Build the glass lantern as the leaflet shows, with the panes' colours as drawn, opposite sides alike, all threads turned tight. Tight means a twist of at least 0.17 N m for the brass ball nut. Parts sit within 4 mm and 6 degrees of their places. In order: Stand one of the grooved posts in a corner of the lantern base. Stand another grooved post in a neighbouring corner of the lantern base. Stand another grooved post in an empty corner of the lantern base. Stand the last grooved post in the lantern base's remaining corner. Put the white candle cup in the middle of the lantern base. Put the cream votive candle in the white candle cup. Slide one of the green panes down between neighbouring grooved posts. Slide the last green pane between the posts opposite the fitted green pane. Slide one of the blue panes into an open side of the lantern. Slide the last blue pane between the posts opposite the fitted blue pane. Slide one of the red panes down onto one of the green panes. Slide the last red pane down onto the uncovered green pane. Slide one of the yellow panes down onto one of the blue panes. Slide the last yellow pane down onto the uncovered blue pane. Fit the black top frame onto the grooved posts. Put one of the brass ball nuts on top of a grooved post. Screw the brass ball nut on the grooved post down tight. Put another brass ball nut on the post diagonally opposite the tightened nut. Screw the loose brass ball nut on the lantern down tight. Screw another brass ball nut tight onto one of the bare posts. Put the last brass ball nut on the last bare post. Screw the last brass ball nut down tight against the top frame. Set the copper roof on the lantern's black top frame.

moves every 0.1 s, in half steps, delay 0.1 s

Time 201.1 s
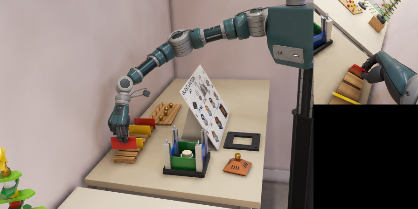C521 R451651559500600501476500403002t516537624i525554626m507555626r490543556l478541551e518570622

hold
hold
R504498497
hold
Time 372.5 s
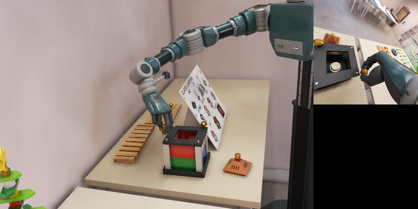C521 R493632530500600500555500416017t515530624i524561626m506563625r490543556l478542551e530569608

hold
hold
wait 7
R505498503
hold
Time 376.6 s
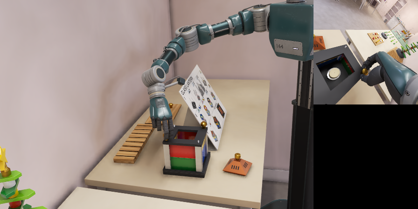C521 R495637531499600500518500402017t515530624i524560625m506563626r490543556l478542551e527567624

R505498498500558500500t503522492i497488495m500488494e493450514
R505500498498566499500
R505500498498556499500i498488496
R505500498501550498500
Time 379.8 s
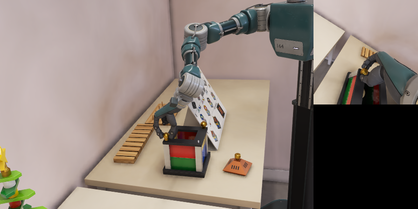C521 R494637531500600500404500528022t515528624i524564626m507566625r490543556l478542551e531559602

R504498500500384500500t500496500i499506499m500504500r500500503l500499503
R503498499499386502500i500506499r500499504
R503498499497398501500i500505500r500497504l501498505e486488574
R500498500497410501500i500501500r500498505l500499503e492482550
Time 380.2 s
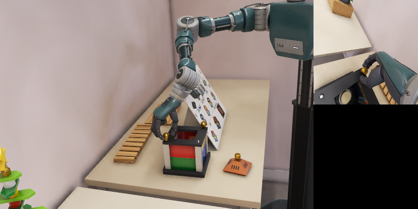C521 R495638531501600501413501450031t515524624i524570625m507569625r490541560l478541554e526555620

R501498498499418502500r500499505l500500503
R500498500499430502500i500499500r500501503l500500502e497490519
R500494500497442501500r500500502
R498496499497446501500r500500502l501500501
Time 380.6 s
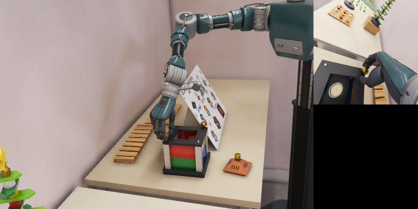C521 R495637531500600501450500413031t515524624i524570625m507569625r490540565l478540558e525552625

R501498498500446500500t500502500m499498500l501499502e501542512
R501498498500444500500t500505500i500496500m499495500e503574515
R503498499499440502500e509592509
R502498501499436502500t500504500i500496500m500495500e515588490
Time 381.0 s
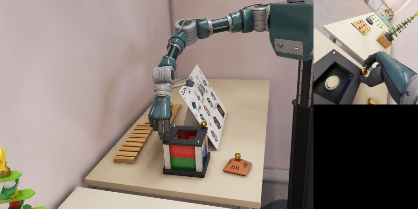C521 R494638531500600500489500401024t515527624i524567625m506565625r490540566l479539559e526565627

R502496501499432502500t500499500i500496500m500495500e519574465
R503502499500424500500t500499500i500496500m500495500e523560431
R503502499502418501500i500496500m500500499
R506502501500434500500t501505499i500499500m500498499
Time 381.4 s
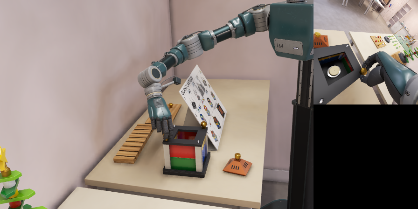C521 R494637531501600500535500406021t515527624i524564625m506562626r490540566l479539559e529576620

R506498501499466502500t501514496i499495498m500494497r500500497l500500498
Rt502522493i498492497m500490496
Rt501516496i499494498m500493497r500500497l501500497
Rt501515496i499493498m500492497r500500497
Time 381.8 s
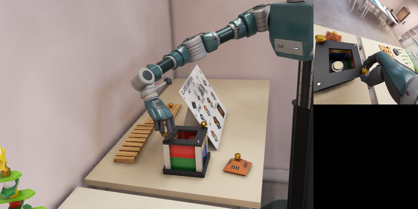C521 R494638531500600500555499417017t515530624i523563625m506562625r490540563l479539557e531576610

R504496502502520501500t501518494i499491497m500490496r500500497l501501498
R504496502502552501500t501514496i499493498m500492497r500500497l500500498
R505496503500576500500i499494498r500500497l500500498
R505496503498580499500t502516495i498493498m499491496l500500498
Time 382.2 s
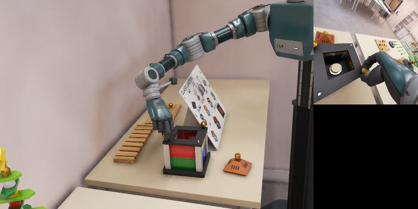C521 R494638531500600501526501403018t514530624i524563625m507562625r490540560l479539554e529578621

R505496503498576499500t503518494i498492497m499489495r500501497l500501498
R504496500500572500500t503520494i498490497m499488495l500501498e493478539
R504496500500572500500
R504496500500572500500r499501499l500501499
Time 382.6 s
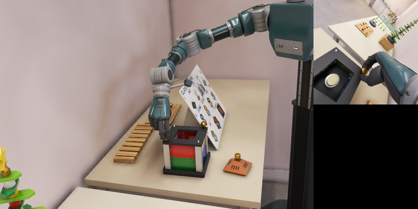C521 R494638531500600501473501404017t514531624i523563625m505562625r490541557l479540552e528574631

R504496500500572500500e500502500
R504498500500576500500
R504498500500586500500m500487494r500502499
R504498500500594500500
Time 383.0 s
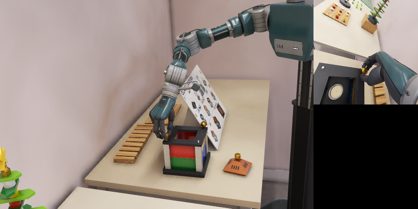C521 R494638531501600500425501434017t515531624i523564625m505562625r490542556l478541551e528575629

R503498499502604501500e511514431
R504498497502612501500
R504498497502616501500
R504498497502616501500e534510387
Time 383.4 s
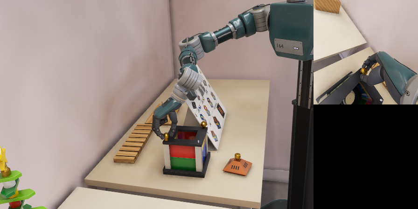C521 R494638531500600499400500506017t515531624i523563625m506562625r490543556l478541551e531579613

R504498497503616499500
R504496497503608499500t502515495i499492497m500491496
R504498500502570501500t501505499i500498499m500497499
R504498500502522501500t501500500i500501500m500501500
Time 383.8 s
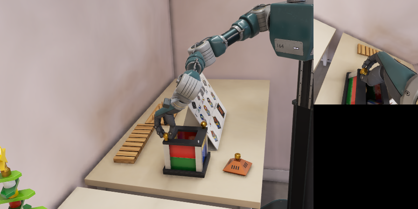C521 R495638531500600500428500570018t514530624i524563625m506562625r490543556l478541551e540580592

R504496500500464500500t501499500i500502500m500501500
R502496501499416502500t500498500i500502500m500501500e459498582
R501498503499392502500t500498500i500502500m500501500
R504500502500386500500t500495499i500504500m500505499r500499501l500499501
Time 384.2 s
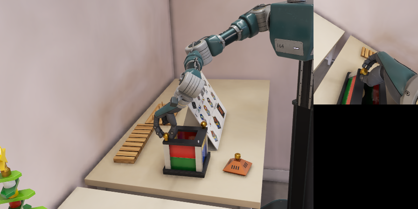C521 R494637531500600500407500538022t515528625i524566625m505564625r490543556l478541551e536580601

R504500500500386500500t500496500i500503500m500505500r500499502l500499504e469484601
R504498500500386500500r500498506l500499503
R502496501499392502500m501501500r500499504l501499506
R502498501497400501500t500501500l501499504e489476560
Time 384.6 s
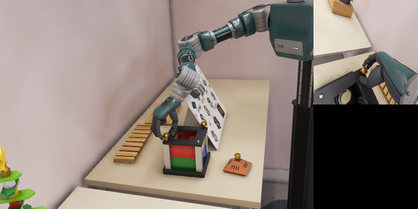C521 R495638531500600501414501449031t515523624i524569625m506569625r490541561l478540556e528576626

R501498498498410499500t500501500r500500502l501499504
R499496497497420501500l500500502
R501498498497428501500r500500502
R500496500498432499500t500504500i500497500m500497500r500499503
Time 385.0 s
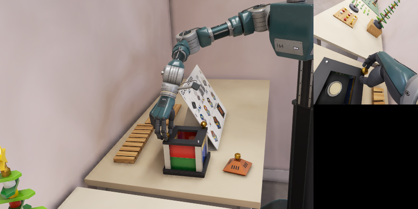C521 R495638531500600501454501411030t515524624i524569625m506569625r490541563l478539559e527573631

R500498500498432499500t500505500i500496500m500496500
R501500498500430500500t500505500i500496500m500496500
R503500499499428502500t500505500i500496500m500496500
R503498499499422502500t500504500i500501500m500501500
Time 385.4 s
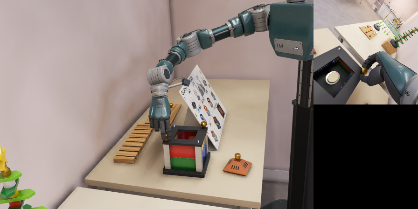C521 R494638531500600501502501400021t515529625i524565625m506565625r490540566l478539560e528575628

R503500499500416500500t500504499i500499500m500499500
R505500498500426500500t501511496i499494498m500494498r500501498l501500498
R505498498499458502500t501519493i498489497m499489496r500500497
Rt501522492r500500497l501500497
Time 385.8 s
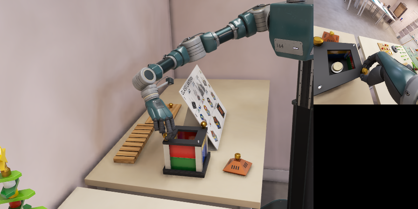C521 R494638531501600500553499415018t516530624i524564625m506564625r490540564l479539559e531577612

Rt501523492i499491497m500491496r500500497
R504496500502500501500r500500497l501500498
Rt500521492r500500497l500500498
Rr500500497l500500498
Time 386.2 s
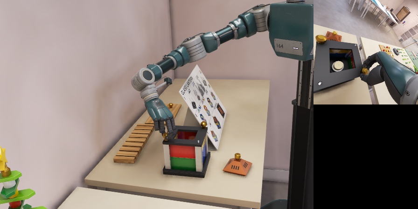C521 R494638531500600500555500416017t516531624i524563625m506563625r490540560l479539555e531577610

R504496500500514500500e495496513
R504496500500546500500r500501498l500501498
R504496500500574500500
R504496500500580500500
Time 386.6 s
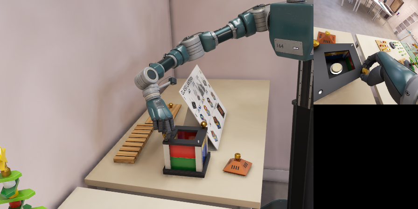C521 R494638531500600501528501404017t515531624i524563625m506564625r490541558l479540553e529577621

R503496499500576500500m499489496r499501499l500501498e489480555
R503496499500572500500
R503496499498570499500
R503496499498570499500t503521493r500501499e497488514
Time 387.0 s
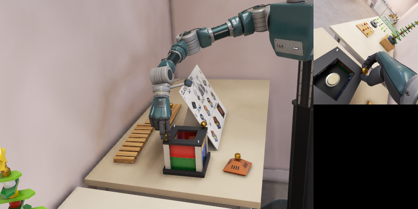C521 R495638531500600501481501402017t514532624i524563625m506564625r490541557l478541551e527573629

R503496499500570500500
R503496499500572500500
R503496499500582500500
R502498501500592500500
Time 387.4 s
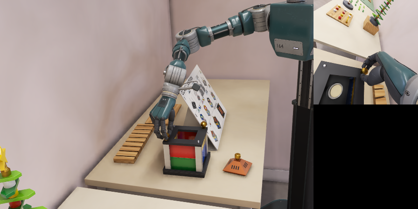C521 R495638531500600500435500424017t515532624i524563625m506564625r490542556l478541551e527572631

R501498498500600500500
R501498498501608498500e514514417
R501498498501614498500
R500498500503616499500
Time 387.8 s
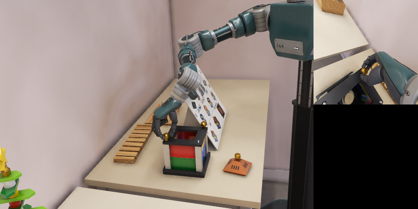C521 R495638531501600499400501500017t515531624i524563625m506563625r490542556l478541551e530576614

R502498501503614499500e540508385
R503498499503614499500t501520493i498493498m500491496r500501500
R504498500502582501500t500509497i499497499m500496498
R505498503502538501500t501500500i500501500m500501500r500499500
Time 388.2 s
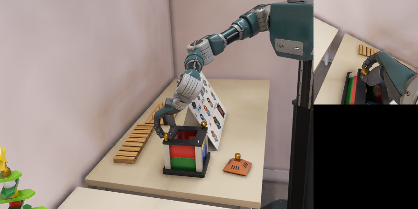C521 R494638531500600500428500569018t515531624i524563625m506564625r490543556l478541551e539578592

R505496503500478500500t501499500r500499500
R503496504500426500500t500498500i500501500m500501500
R503498504500396500500t500498500i500501500m500502500e454492600
R504502502500388500500t500497500i500504500m500504500
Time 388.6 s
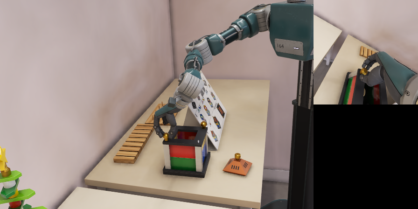C521 R494637531500600500406500534023t515528624i524565625m506566625r490542556l478541551e533577604

R503500499500384500500t500497500m500503500e468484605
R503500499500384500500t500496500i500502500m500501500r500500501l500500501
R503498499497388501500t500498500r500500503l500499503e483484584
R504500500497396501500m500501500r500499503
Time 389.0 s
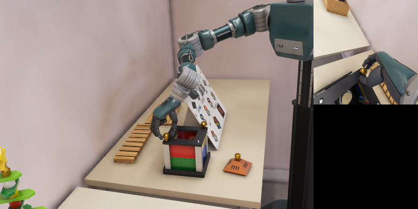C521 R494638531500600501411501454029t515524624i524568625m506568625r490542558l478541552e528574624

R504496500497406501500i500501500r500499507l501498505e490472545
R503498499498418499500m501501500l500500504
R501496498498426499500l500500503
R501496498497432501500t500502500m500499500r500500503l501500503
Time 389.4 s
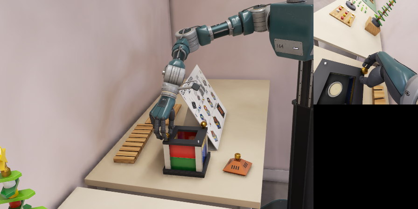C521 R495638532500600501455501411030t515524624i524569625m506569625r490541564l478540557e527570631

R501496498497434501500t500505500i499497500m500495500
R503498499497432501500
R503498499499432502500t500505500i500497500m500495500
R503500499500428500500t500504500i500497500m500501500
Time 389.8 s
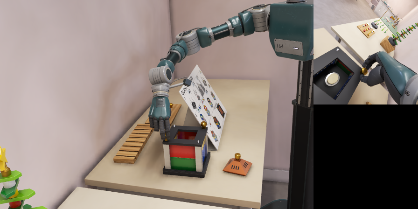C521 R494638531500600500497500400022t515529624i523566625m506566625r490540566l479539559e527573629

R503500499500422500500t499504500i500497501m500501500
R504500497500418500500t499501500i500501501m500499500
R505500498499440502500t500509497i499497499m500494498r500500498l500500499
R505498498499472502500t501518494i499492497m500490497r500500497l500500497
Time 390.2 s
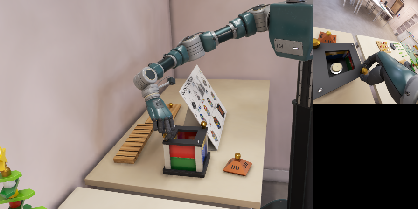C521 R494638531501600500552499415020t515529625i523565626m506564625r490541566l479539559e531576611

Rt502524492i499491497m499490496r500500497
Rm499490496r500500497l501500497
Ri499491497m500489496r500500497
R504498500502524501500r500500497l500501498
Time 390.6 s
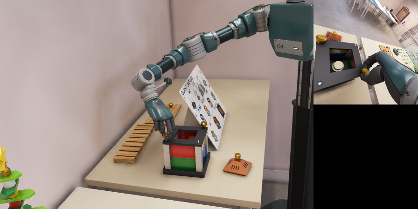C521 R494638531500600500555499416017t516532624i524563625m506564625r490540562l479539555e531576610

R504496500502558501500t501522492r500500497l500500498
R504496500500578500500
R504496500498578499500r500501497l500501498
R504496500498574499500
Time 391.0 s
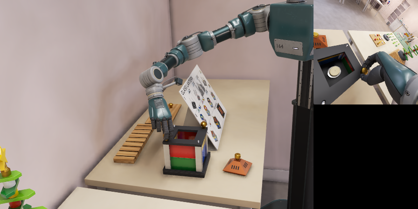C521 R494638531500600501516500401017t515531624i524563625m507564625r490540559l479540553e529577622

R504496500500570500500
R504496500500570500500t503522492m499488495r499501498l500501499
R503496499500570500500
R503496499500570500500
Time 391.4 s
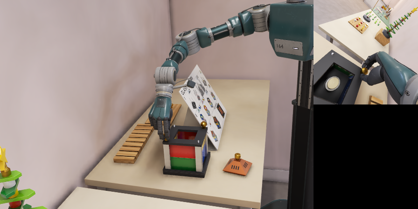C521 R494638531500600500459500409017t515532624i524563625m506564625r490542556l478542551e527573631

R503498499500574500500
R503498499500584500500
R503498499501594498500
R503498499501604498500
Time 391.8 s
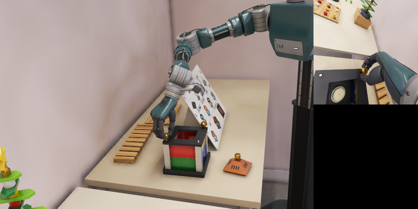C521 R495638531501600500415500448017t516532624i524563625m506564625r490542556l478542551e528575626

R503498499502612501500
R501498498502616501500
R501498498503616499500e534508387
R503498499501616498500
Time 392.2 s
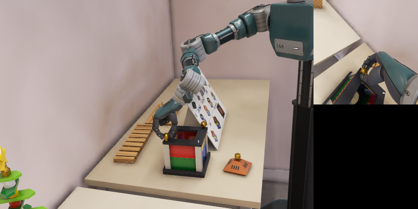C521 R495638531500600499404500527017t516531624i524563625m506563625r490542556l478542551e533579607

R503498499501608498500t501517494i498494498m500492496r500501500
R504498502503570499500t501506499i499498500m500497499
R504498502503522499500t501500500i500501500m500501500r500499500
R504496502500464500500t501499500i501501500m500501500r500499500
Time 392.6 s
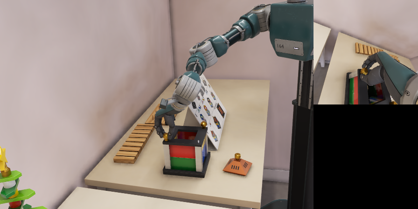C521 R495638531500600500429500570019t515530625i524564625m506564625r490542556l478542551e540580592

R503498504500416500500t501499500i500502500m500501500e459496582
R503500504500392500500t500498500i500502500m500501500
R503500504500386500500t499495500i500504500m500504500r500500501l500499501
R504500502500384500500t499495499i500503500r500499502l500500503e469486606
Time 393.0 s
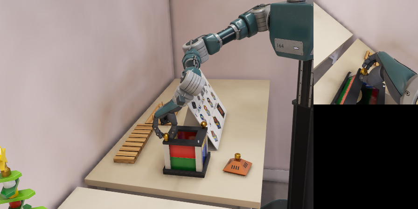C521 R494638531500600500400500508025t516527625i524567625m506567625r490541557l478541551e531579612

R504500500500386500500r500499506l500499504
R503498499500392500500t499499500r500499504
R503500499500398500500l501498504e490476558
R503498499497410501500t500501500r500500502
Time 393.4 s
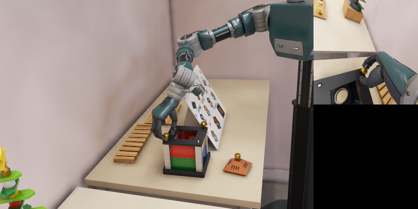C521 R495638531500600502425501434031t515524624i524569625m506569625r490540562l478540556e528574628

R500496500497422501500l501499503e495480522
R500498500498430499500r500500502
R498496499498432499500t500503500i500498500m500497500r500500503
R501498498498432499500t500504500i500496500m500495500l500500501
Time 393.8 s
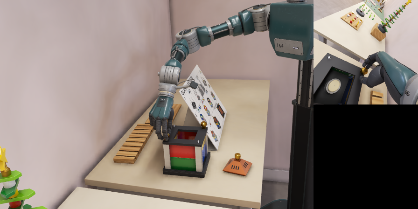C521 R494638532500600501470501405029t515525624i524568625m506569625r490540565l479539559e527572631

R503498499497432501500t500504500m500495500
R504500497499430502500t500504500i500496500m500495500
R503500499499424502500t500504500i500496500m501500500
R503500499500418500500t500501500i499501500
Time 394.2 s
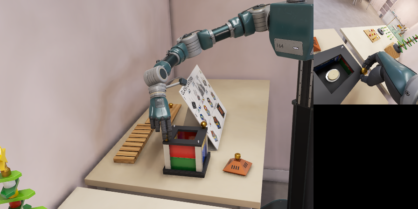C521 R494638531500600500522500402020t515529624i524564625m506564626r490540566l479539560e529577623

R504500500500424500500t500506498i499498499m500496498r500500499l500500499
R505498498500452500500t501514495i499493498m499490496r500500497l501500497
R504498500t502522492i499489497m499488495
R504498502501498503500i499492497m500490496r500500497l501501497
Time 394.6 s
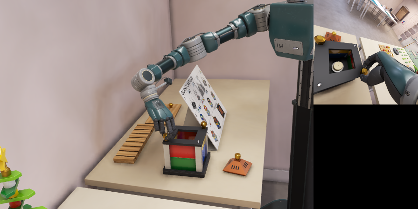C521 R494638531501600500555499416017t516530624i524562625m506563625r490540563l479539557e531577609

Rt500518494i499494498m500492497r500500497
Rt499514496i499495499m500493498r500500497l500500498
R504496500502508501500r500500497l500500498
R504498500502538501500l500500498
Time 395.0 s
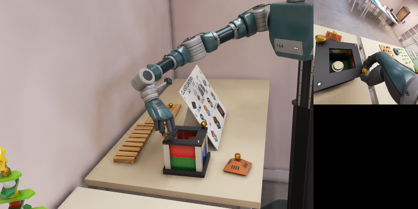C521 R494638531500600500553500415018t516530624i524563625m506563625r490540560l479540554e531577611

R504498502500570500500r500501497l500501498
R504496502498582499500
R502498501500578500500t502516495m500492496l500501498
R503498499500574500500t503518495i498493498m499490496r500501499
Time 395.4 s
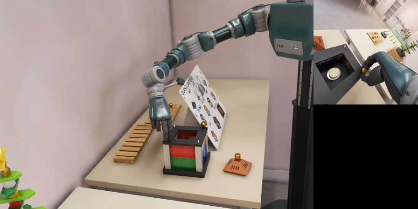C521 R494638531501600501503501400017t514531624i524563625m506564625r490541557l478541552e529577627

R503498499500572500500t503521493i498491497m499488495l500501499
R502496501500572500500r499501499e498496517
R502498501500572500500r499501499
R502498501500574500500r500502499
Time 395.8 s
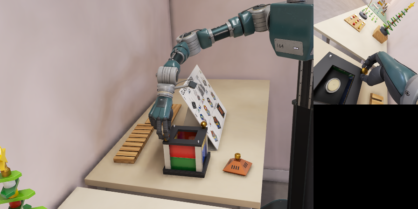C521 R495638531501600500452501412017t515531624i524563625m506563625r490542556l478542551e528576632

R502498501500582500500
R503498499500592500500
R503498499500602500500e508514437
R503498499500610500500
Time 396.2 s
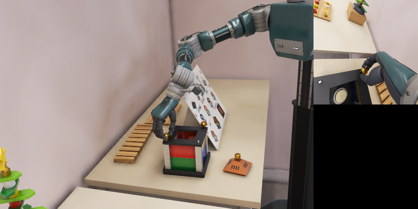C521 R495638531501600500408500460017t516531624i524563625m506563625r490543556l478542551e529579624

R503498499503614499500
R503498499503614499500e531508390
R503498499503614499500t501520493m500490496
R503498499502612501500t500517495i499493498m500492497
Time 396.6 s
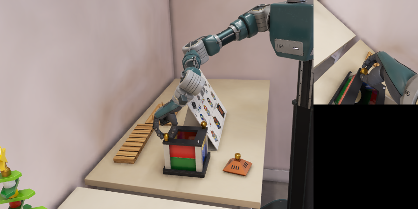C521 R494638531500600500409501541017t515531624i524562625m506563625r490543556l478542551e535581602

R504498500502582501500t500508498i499497499m500496499
R504498502500538500500t501500500i500501500m500501500
R504498502500478500500t501499500i500501500
R503498504500426500500t501499500i500502500m500501500e464500574
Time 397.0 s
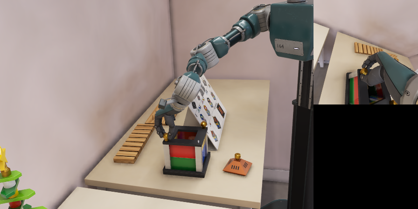C521 R494638531500600500429500571020t515530624i524564625m505564626r490543556l478542551e541581591

R503498504500396500500t500498500i500502500m500502500
R504498502500388500500t500497500i500504500m500504500
R504500500500384500500t500497500i500502500e467488607
R503500499499384502500i500501500r500499501l500500501
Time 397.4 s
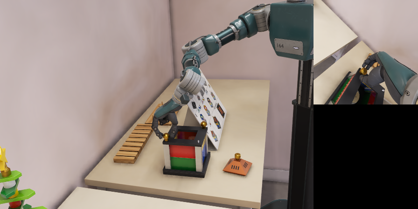C521 R494638531500600501400501493027t516526625i524568625m505568625r490543556l478542551e531580616

R503498499497388501500t499498500i500501500r500498504l501498503
R504498500498396499500m501501500l500499503e488480566
R503496499497404501500r500499506l501498505e488470544
R501496498497416501500
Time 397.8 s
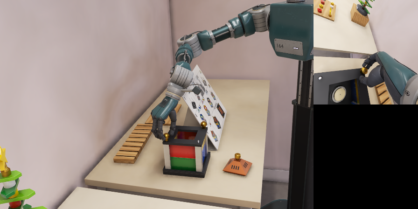C521 R495638532500600501427501432030t515524625i524569625m506569625r490541559l478540554e529577628

R503496499497426501500r500500504l500500503
R503496499497430501500t500503500i500498500m500497500r500499504l500500503
R500496500498430499500t500506500i500496500m500495500
R501498498498430499500i500496500m500495500
